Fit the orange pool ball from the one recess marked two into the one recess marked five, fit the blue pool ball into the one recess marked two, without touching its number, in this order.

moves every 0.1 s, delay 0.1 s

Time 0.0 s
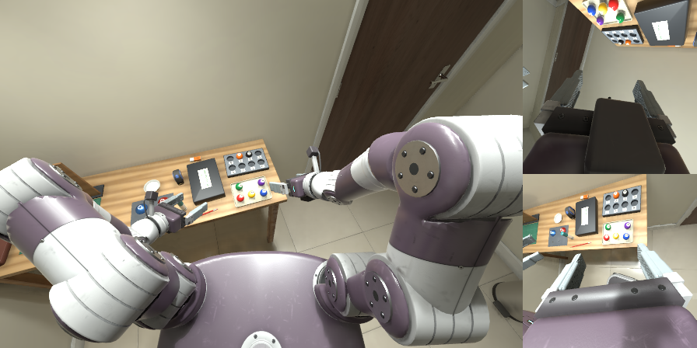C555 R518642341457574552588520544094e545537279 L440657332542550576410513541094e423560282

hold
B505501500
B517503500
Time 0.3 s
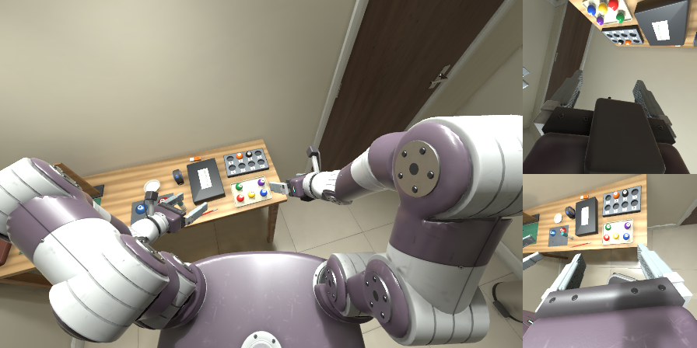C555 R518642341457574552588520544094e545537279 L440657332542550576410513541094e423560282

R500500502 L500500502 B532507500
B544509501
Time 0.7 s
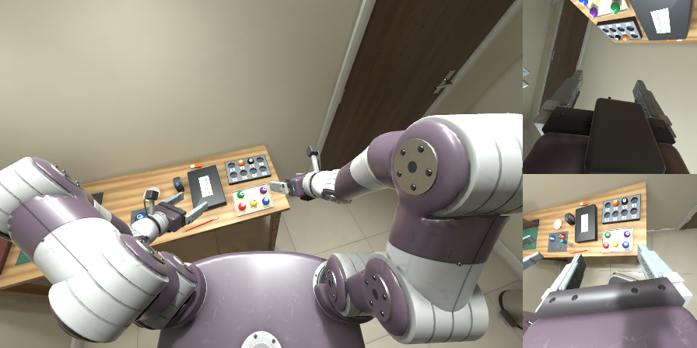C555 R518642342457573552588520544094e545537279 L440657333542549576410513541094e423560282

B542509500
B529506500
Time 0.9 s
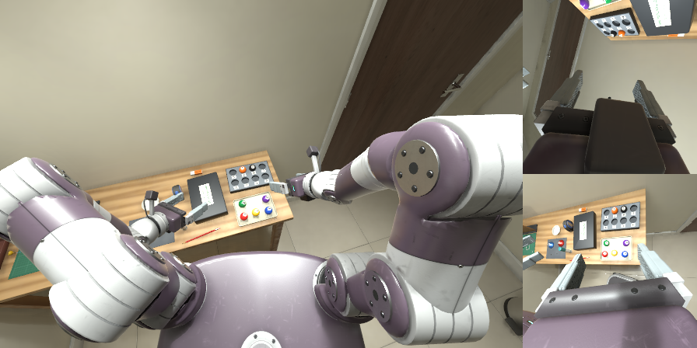C555 R518642340457574552588521543094e546537274 L440658331542550576410513541094e424560278

B513503500
hold
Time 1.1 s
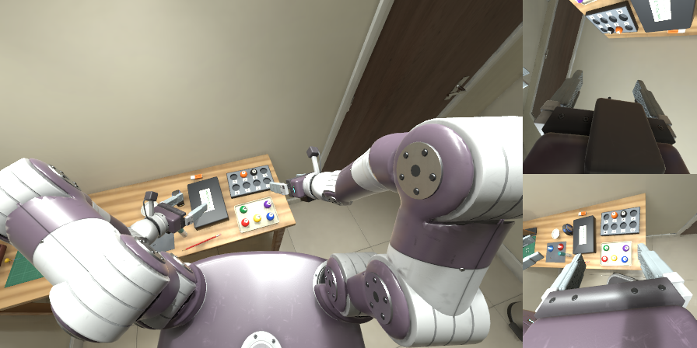C555 R519642339457574552588520543094e546537275 L441658330542550576410513541094e424560278

hold
hold
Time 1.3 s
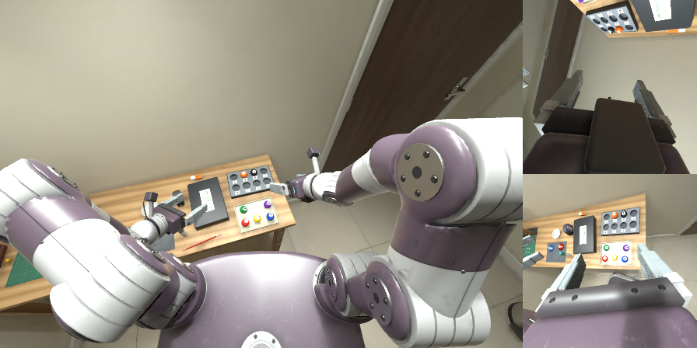C555 R518642340457574552588520544094e545537278 L440657331542549576410513541094e423560282

hold
hold
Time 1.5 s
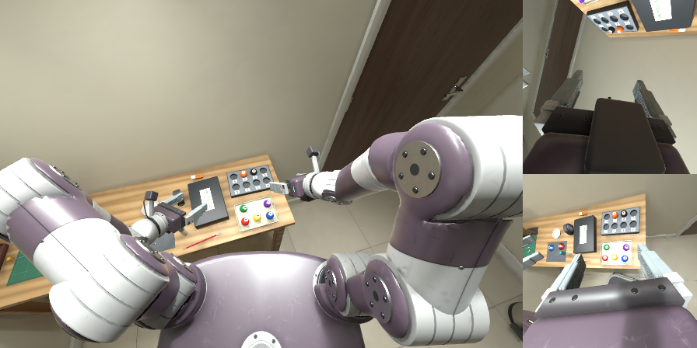C555 R518642341457573552588520544094e544537280 L440657333542549576410513541094e423560284

hold
hold
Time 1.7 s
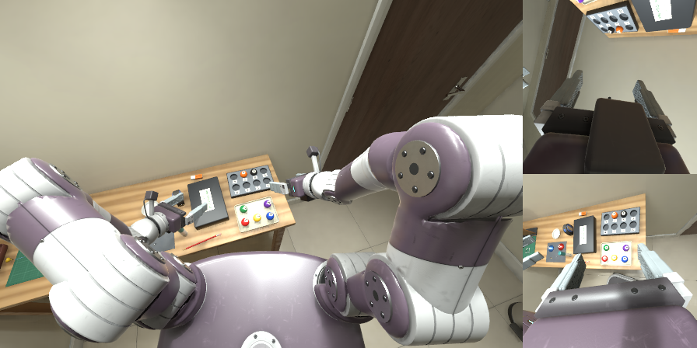C555 R518642341457574552588520543094e545537278 L440657332542550576410513541094e423560282

hold
hold
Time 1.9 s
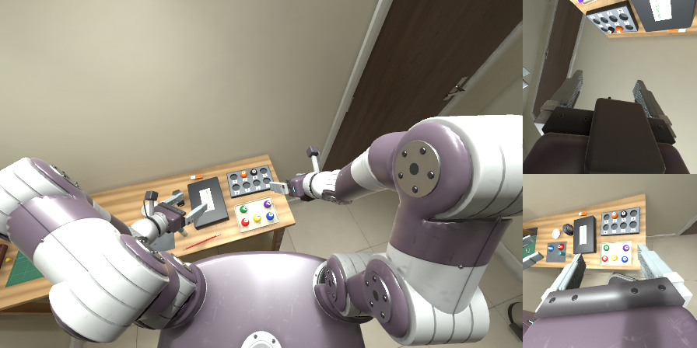C555 R518642341457574552588520544094e545537279 L440657332542550576410513541094e423560282

L500500501499499499500
L499502503497498497500
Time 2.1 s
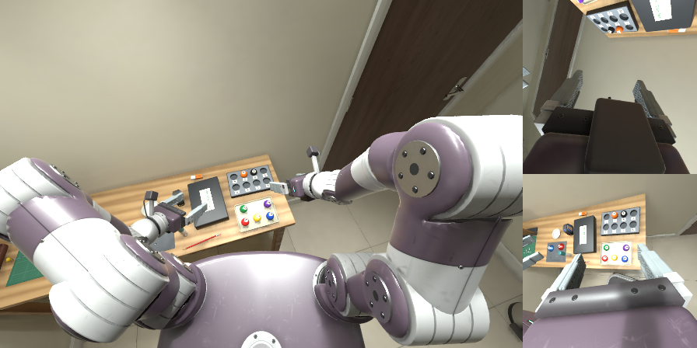C555 R518642341457574552588520544094e545537279 L440657332542550576410513541094e423560283

L499504505494497494500
L498505506492496492500
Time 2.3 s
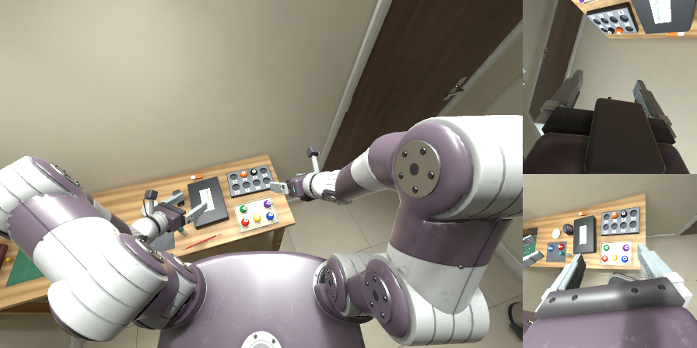C555 R518642341457574552588520544094e545537279 L440658333542551575410519538094e422561284

L497506508490495490500
L496508511488492487500
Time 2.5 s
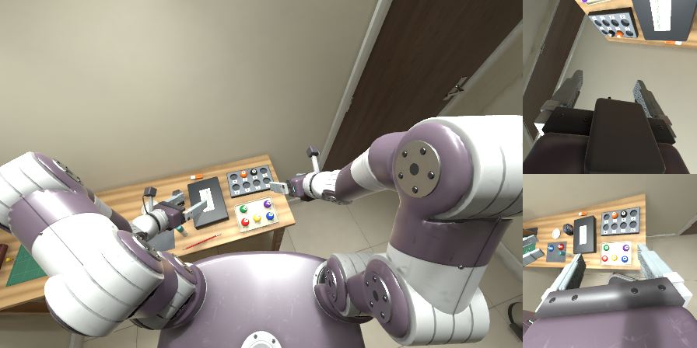C555 R518642341457574552588520544094e545537279 L439659334543553573410526535094e422561285

L497510513485490486500e499504514
L497511515483489485500e500504515
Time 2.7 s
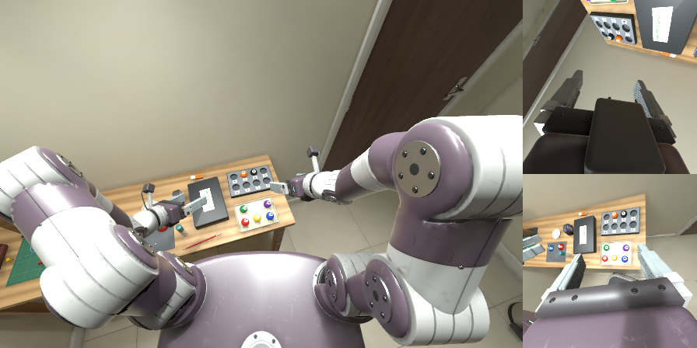C555 R518642341457574552588520544094e545537279 L438661337544555571411539525094e421561288

L497513518482487484500e499505519
L498515521480485483500e499507522
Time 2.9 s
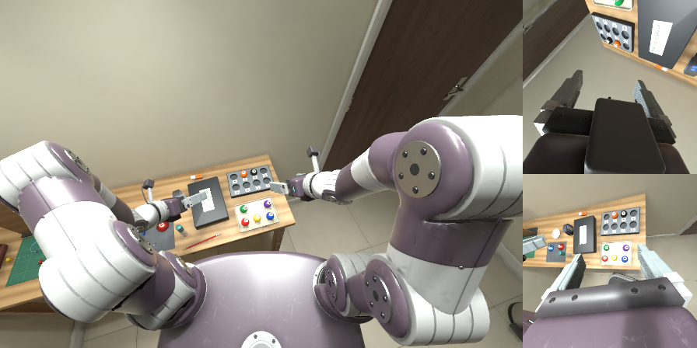C555 R518642341457574552588520543094e545537279 L438664341546559567416552512094e421562292

L499516523478483483500e502507523
L501517526477481483500
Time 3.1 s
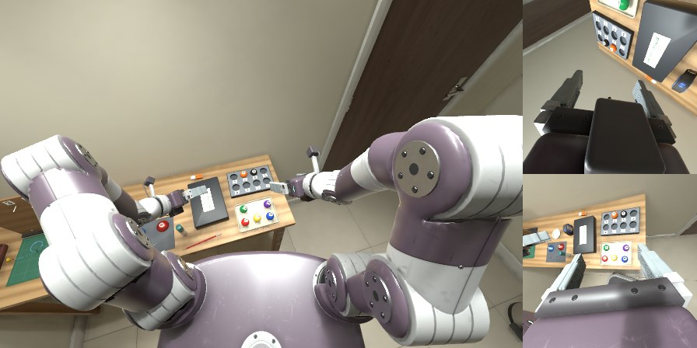C555 R518642341457574552588520543094e545537279 L437668346546563563423564493094e420564297

L503518527478479483500
L505519529477477483500
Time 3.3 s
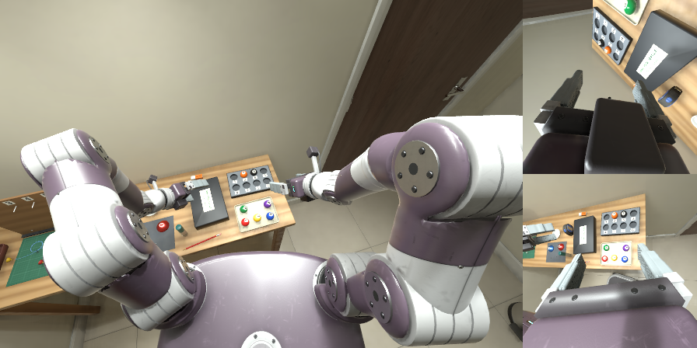C555 R518642341457574552588520543094e545538279 L438672352546567558435570471094e421566303

L508519530477476484500
L511520530478474485500e513515526
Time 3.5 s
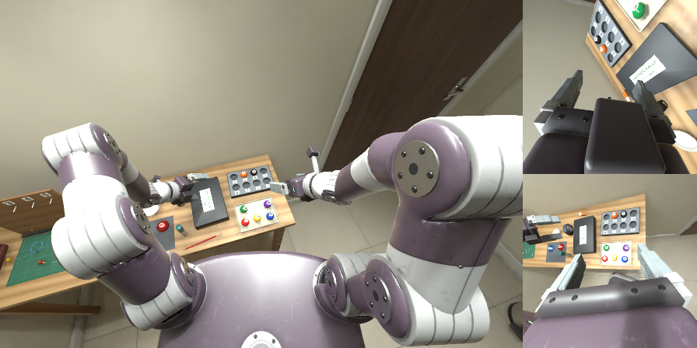C555 R518642341457574552588520543094e545538279 L439677359546571554452571448094e422569309

L513521531478473486500e517516524
L516520530479472487500
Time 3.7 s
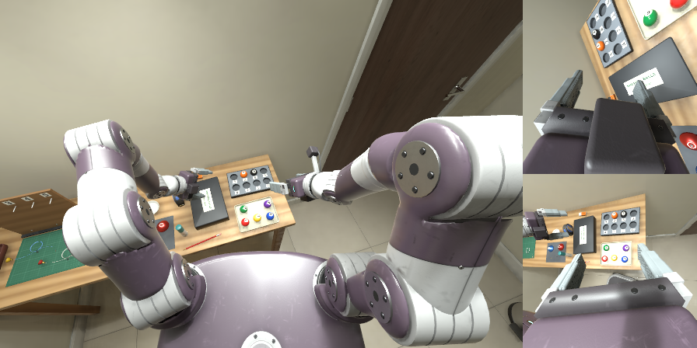C555 R518642341457574552588520543094e545537279 L441681365544574550472565429094e424572315

L518520530480472487500
L520520528482472488500
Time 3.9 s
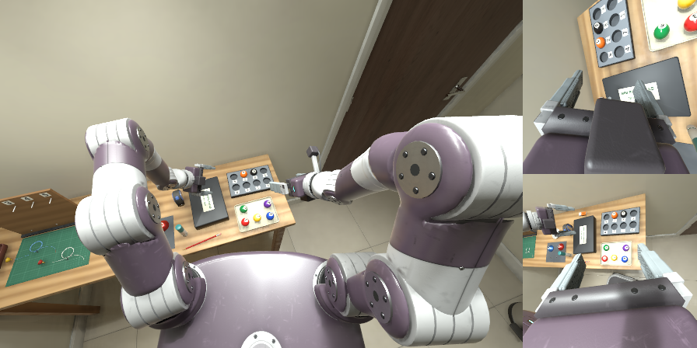C555 R518642341457574552588520543094e545537278 L445686372542578547495554416094e428576321

L522520526483472489500
L523518524485473490500
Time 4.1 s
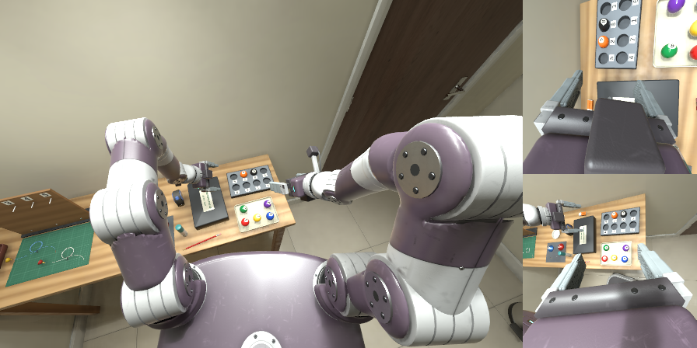C555 R518642341457574552588520543094e545537278 L450691379540580545518541410094e432580326

L523516521487474491500
Re500500502 L523515519488476491500e521518510
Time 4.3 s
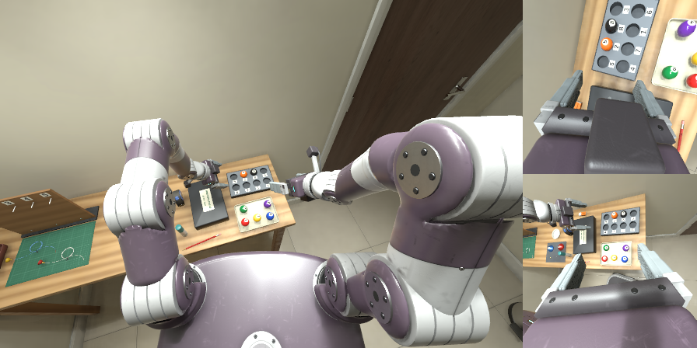C555 R518642341457574552588520543094e545537278 L454695384538582543539528412094e437584331

L522514516490478492500
L520513513492480493500
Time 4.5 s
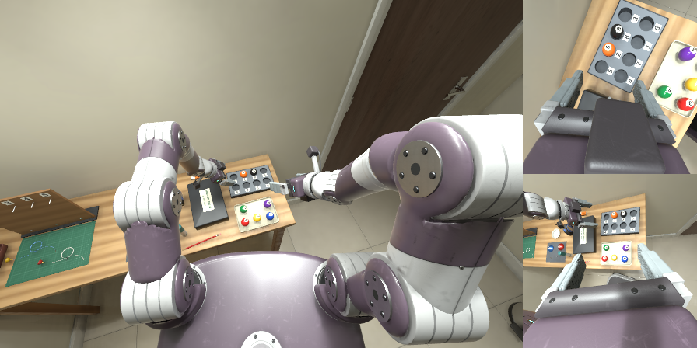C555 R518642341457574552588520543094e545537278 L459698388536583542555517419094e442587333

L518511511493482494500
L516509509494485495500
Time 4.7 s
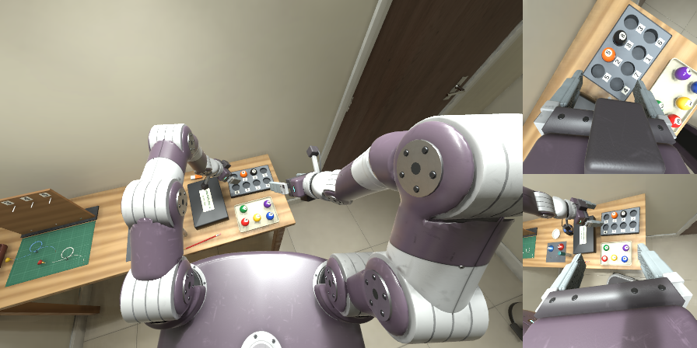C555 R518642341457574552588520543094e545537278 L464701391534584542567509427094e446590335

L513506506496488496500
L510504504497492497500
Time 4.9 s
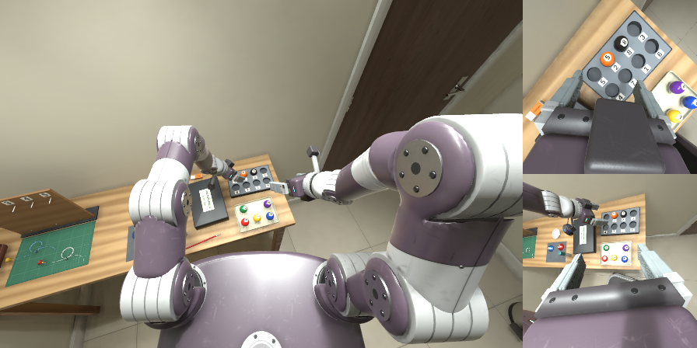C555 R518642341457574552588520543094e545537278 L467704393533585542575504434094e449593336

L506502502498495498500
L503501500
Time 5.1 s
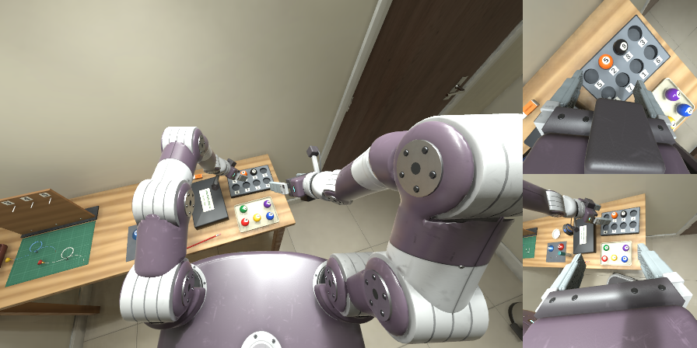C555 R518642341457574552588520543094e544537278 L469705394532585541579500438094e451594337

hold
hold
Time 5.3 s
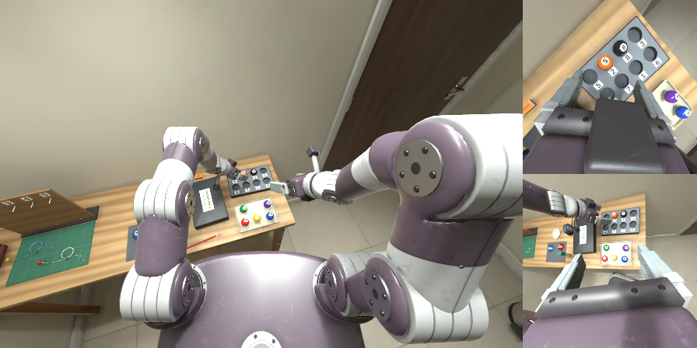C555 R518642341457574552588520543094e545537278 L469705394532585542579500439094e451595337

hold
L500499499500499500500
L500499500500499500460
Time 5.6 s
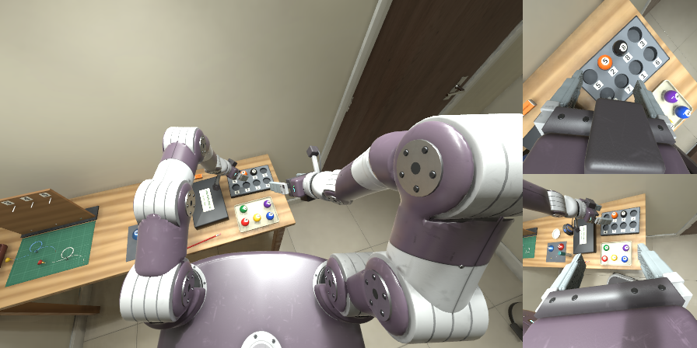C555 R518642341457574552588520543094e545537278 L469705394532585542579500439094e451595337

L503501506
L506504512
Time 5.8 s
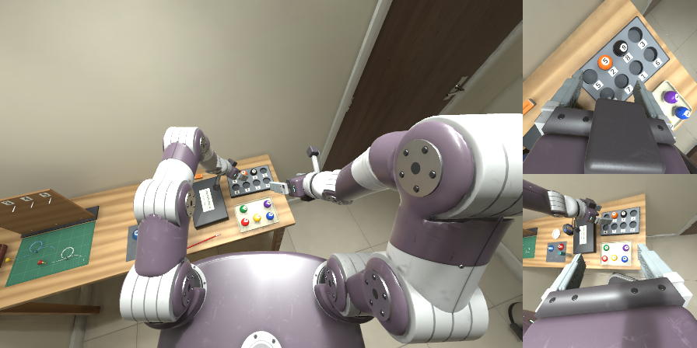C555 R518642341457574552588520543094e545537278 L469705395532585542580500440079e451595337

L509509519
L511513524
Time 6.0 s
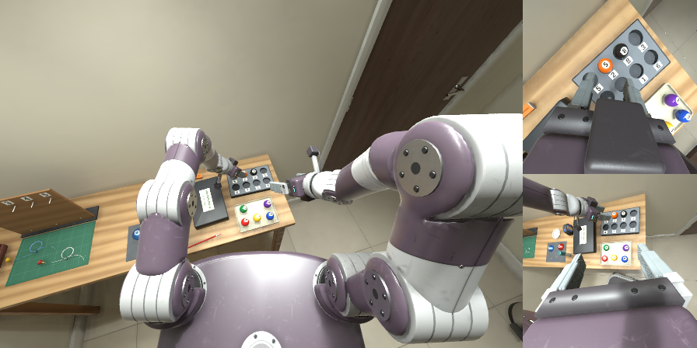C555 R518642341457574552588520543094e545537279 L471706397532585542580500440054e452597339

L510520521
L507525516501500500500
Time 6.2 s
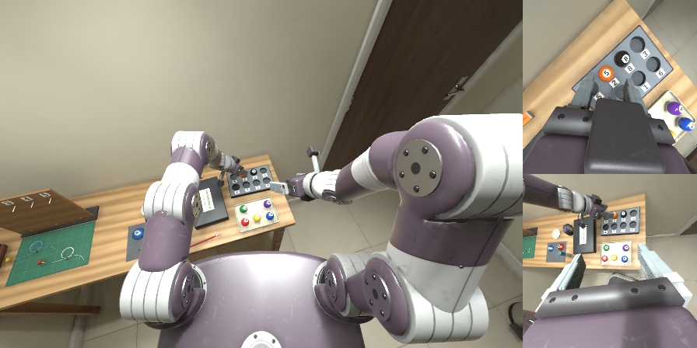C555 R518642341457574552588520543094e545537278 L474710404532585541580500440054e454606341

L504523509
L501517503501500500489
